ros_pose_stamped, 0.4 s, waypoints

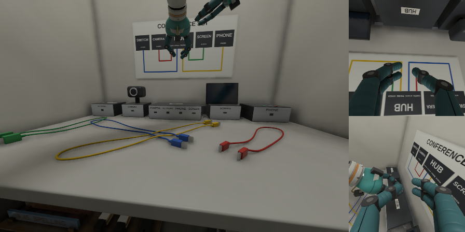R 723 -129 1269, 53 76 -38, 84 -43 32, 20, tips 0 -19 146, 12 18 147, -12 18 147. L 761 -45 1149, 83 -8 -55, 11 99 3, 20, tips 0 19 145, 12 -18 147, -12 -18 147. Base. Head -2 12. Camera 192 -4 984, 98 -4 -21, -4 -100 0
right_pose: {position: {x: 0.7232, y: -0.1293, z: 1.2693}, orientation: {x: -0.658, y: -0.507, z: -0.532, w: 0.165}}
right_gripper: {position: 0.0196}
right_thumb: {thumb_x: 0.0000, thumb_y: -0.0186, thumb_z: 0.1456}
right_index: {index_x: 0.0115, index_y: 0.0181, index_z: 0.1468}
right_middle: {middle_x: -0.0115, middle_y: 0.0181, middle_z: 0.1468}
left_pose: {position: {x: 0.7607, y: -0.0449, z: 1.1487}, orientation: {x: 0.057, y: 0.878, z: -0.015, w: 0.475}}
left_gripper: {position: 0.0199}
left_thumb: {thumb_x: 0.0000, thumb_y: 0.0193, thumb_z: 0.1453}
left_index: {index_x: 0.0115, index_y: -0.0177, index_z: 0.1466}
left_middle: {middle_x: -0.0115, middle_y: -0.0177, middle_z: 0.1466}
base: {forward: 0.0000, left: 0.0000, turn_left: 0.000}
head: {pan: -0.042, tilt: 0.211}

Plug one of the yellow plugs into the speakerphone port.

right_pose: {position: {x: 0.7024, y: -0.1727, z: 1.1602}, orientation: {x: -0.717, y: -0.545, z: -0.400, w: 0.171}}
right_gripper: {position: 0.0195}
right_thumb: {thumb_x: 0.0000, thumb_y: -0.0189, thumb_z: 0.1457}
right_index: {index_x: 0.0115, index_y: 0.0183, index_z: 0.1469}
right_middle: {middle_x: -0.0115, middle_y: 0.0183, middle_z: 0.1469}
left_pose: {position: {x: 0.7605, y: -0.0448, z: 1.1498}, orientation: {x: 0.057, y: 0.878, z: -0.015, w: 0.476}}
left_gripper: {position: 0.0203}
left_thumb: {thumb_x: 0.0000, thumb_y: 0.0195, thumb_z: 0.1459}
left_index: {index_x: 0.0115, index_y: -0.0180, index_z: 0.1467}
left_middle: {middle_x: -0.0115, middle_y: -0.0180, middle_z: 0.1467}
